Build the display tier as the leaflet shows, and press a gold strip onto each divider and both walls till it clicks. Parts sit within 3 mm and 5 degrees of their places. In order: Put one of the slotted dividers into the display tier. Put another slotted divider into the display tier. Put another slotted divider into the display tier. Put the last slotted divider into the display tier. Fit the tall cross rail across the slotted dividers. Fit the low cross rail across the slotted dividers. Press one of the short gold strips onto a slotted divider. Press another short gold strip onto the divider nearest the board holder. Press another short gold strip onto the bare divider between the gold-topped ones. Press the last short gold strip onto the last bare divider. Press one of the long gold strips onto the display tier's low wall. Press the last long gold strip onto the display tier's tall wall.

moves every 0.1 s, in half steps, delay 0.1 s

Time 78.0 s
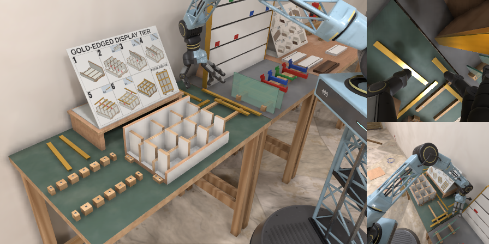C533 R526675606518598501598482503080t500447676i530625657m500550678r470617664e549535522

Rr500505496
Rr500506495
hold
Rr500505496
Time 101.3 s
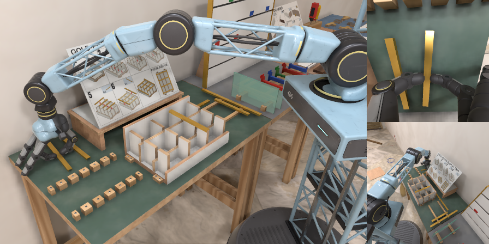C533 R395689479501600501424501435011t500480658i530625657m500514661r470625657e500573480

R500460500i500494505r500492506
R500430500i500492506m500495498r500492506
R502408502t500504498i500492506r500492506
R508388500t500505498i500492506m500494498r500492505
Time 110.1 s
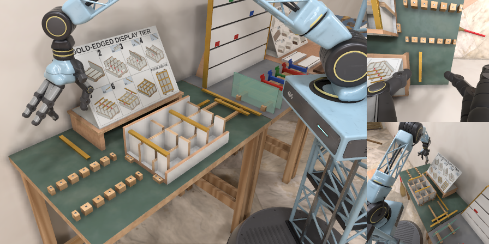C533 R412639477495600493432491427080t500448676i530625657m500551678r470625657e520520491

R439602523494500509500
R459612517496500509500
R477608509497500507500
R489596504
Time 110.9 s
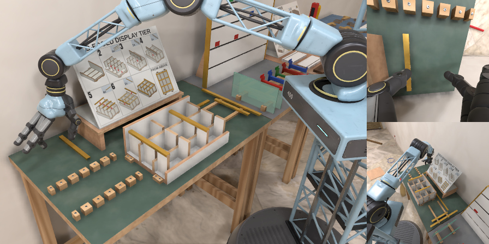C533 R396674483489599487433483427080t500448676i530625657m500551678r470625657e507552495

hold
hold
hold
hold
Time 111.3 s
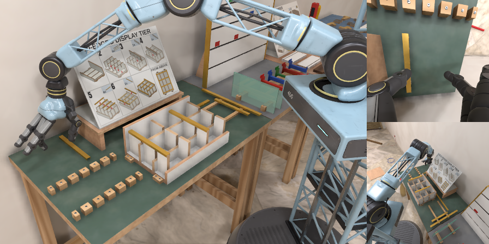C533 R397675483488599488433483427080t500448676i530625657m500551678r470625657e506552495

R498512500
R496524501
R498528500
R500522500
R500514500
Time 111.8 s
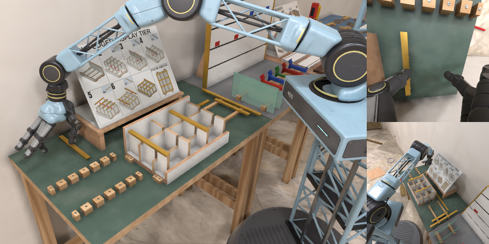C533 R396679483489599488433483427080t500448676i530625657m500551678r470625657e506555495

R500512500
R500506500
R500504498
R487504486
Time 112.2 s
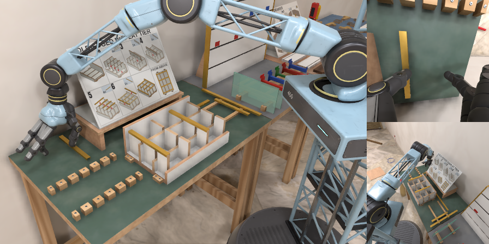C533 R396681483488599488433483427080t500448675i530625657m500551678r470625657e505557495

R476504472t500499501
R470504463
R470504465
R473504471
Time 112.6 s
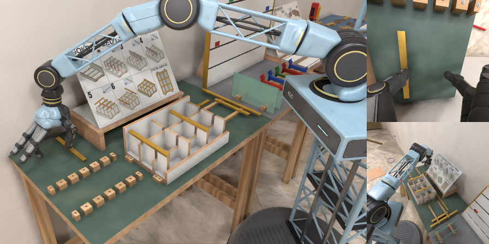C533 R392681478489599488433484427083t500445676i530625657m500551678r470625657e503562491

R481504479498500502500t500503500
R489500488
R497496495t500504500
R498484498
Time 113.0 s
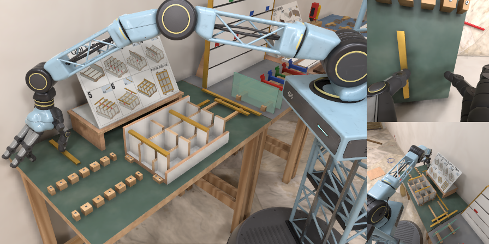C533 R388681474489599488433484427082t500446676i530625657m500551678r470625657e502567487

R500472500t500501500
R500478500
Rt500499500
hold
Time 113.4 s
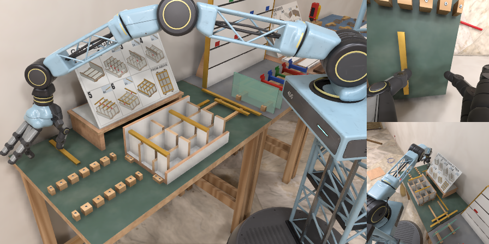C533 R388677474488598488434483427080t500448676i530625657m500551678r470625657e502563488

hold
R502478500t500502500m500498500
R508458507t500505497m500495499
R529452533t500509492m500491493
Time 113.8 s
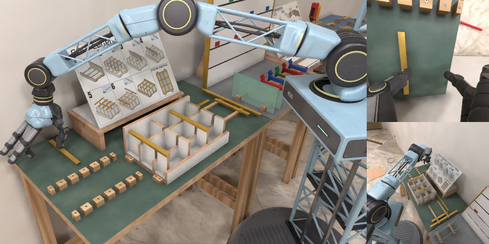C533 R388676474488598487433483427080t500448676i530625657m500551678r470625657e503562488

R551472557502498498500t500511487m500489488
R549516557t500511484m500489485
R532558536t500511488m500490488
R515570515m500491493
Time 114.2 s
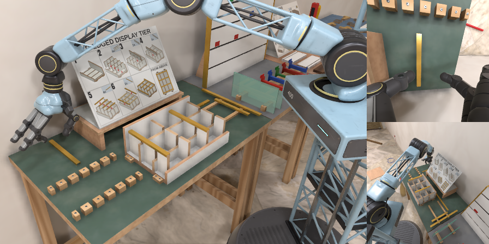C533 R396671483488599488434483427055t500460665i530625657m500538667r470625657e507550495

R505550505m500490497
R500522502t500502499m500494499
R500510500500500500500t500502501m500495500
R500500500t500505502m500496500
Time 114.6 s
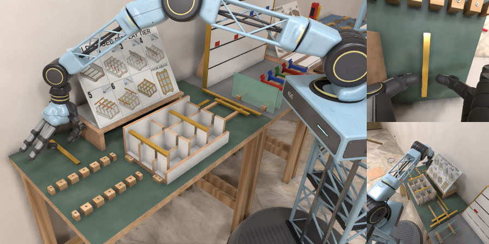C533 R398682485489599488434484427035t500468656i530625657m500527660r470625657e505556496

Rt500502501m500500501
Rt500505499i500499501m500496498r500498501
Rt500501500i500500499m500499500r500499500
Rt500504500r500501499
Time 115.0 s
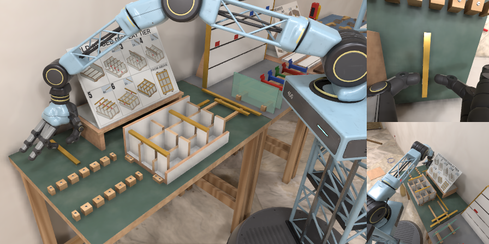C533 R398682485489599488434484427030t500471657i530625657m500524660r470624657e505556496

Rt500503499i500499501m500494498r500500501
Rt500501500i500503497m500500501r500501499
Rt500501499i500504497m500497499r500499501
Rt500500501i500504496m500503501r500501499
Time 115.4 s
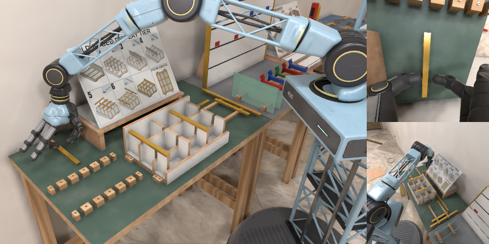C533 R398682485489599488434484427023t500474657i530621660m500520659r470624658e505556496

Rr500503497
Ri500502498r500504496
hold
hold
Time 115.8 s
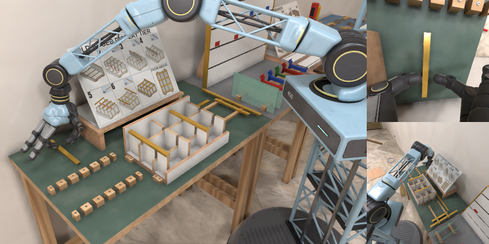C533 R398682485489599488434484427025t500474658i530625657m500523660r470622660e505556496

R500520500
R500538500
R502540500
R500526502
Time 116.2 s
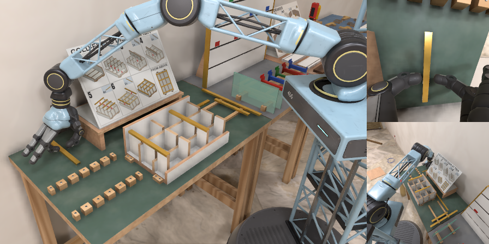C533 R398687485490599488434484427026t500474658i530625656m500523660r470622660e505559496

R500512502
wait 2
Rt500502500m500499500r500503497
Rt500505500m500496500
Rt500505500
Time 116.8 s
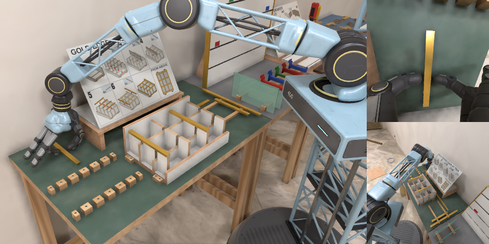C533 R398689485489599488434484427025t500475658i530625656m500523660r470622660e504561496

Rt500504500m500496500
Rt500503500m500496500
Rt500503500m500496500
Rt500503500m500496500
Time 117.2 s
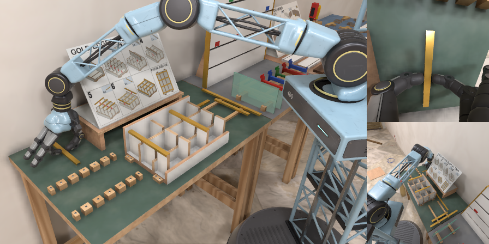C533 R398689485489599488434484427016t500479658i530625656m500518660r470621660e504562496

Rt500503500m500496500
Rt500504500m500496500
Rt500501499i500498502m500498499r500503497
Rt500501498i500494505m500496497r500501499
Ri500493506r500499501
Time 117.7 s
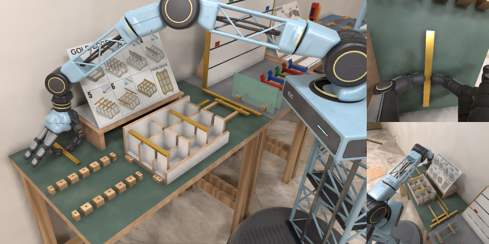C533 R398689485489599488434484427010t500482658i530625657m500515660r470621661e504561496

Rt500503499i500493506m500494498r500498501
Ri500492506m500495499r500499501
Rr500499501
Rr500496503
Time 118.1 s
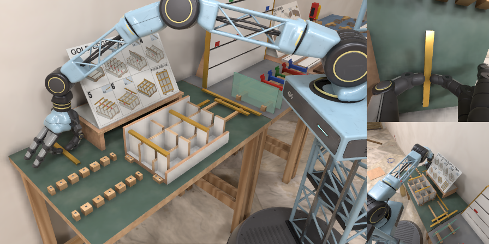C533 R398689485489599488434484427010t500482658i530617664m500514659r470618663e504561496

Rt500503498i500497502r500498501
R500498500
R500482500r500498501
R500456500i500498501r500495503
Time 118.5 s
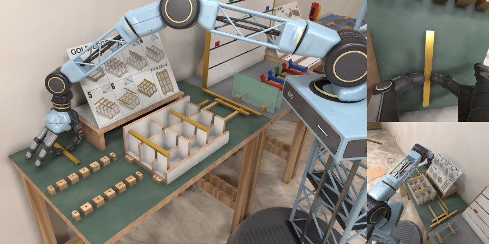C533 R398689485489599488434484427009t500482658i530612667m500514660r470615665e504561496

R500420500t500504498i500497502m500494497r500493505e514448507
R500396500i500495503m500493496r500493505
R500380500t500505498i500494503m500492496r500493504
R500374500498500500500i500493504r500494503
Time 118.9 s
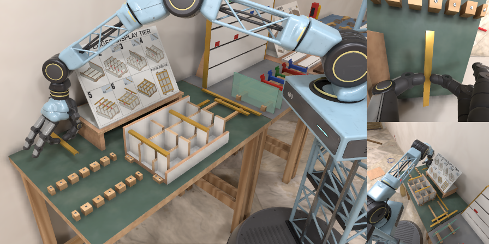C533 R398674485489599488434484427009t500482658i530609669m500514660r470609669e507551497

R500372500498500502500t500506497i500494504m500491495r500494503
R500372500497500503500t500507497i500494504m500490495r500493504
R502374498i500494503r500493504
R510378498496500501500
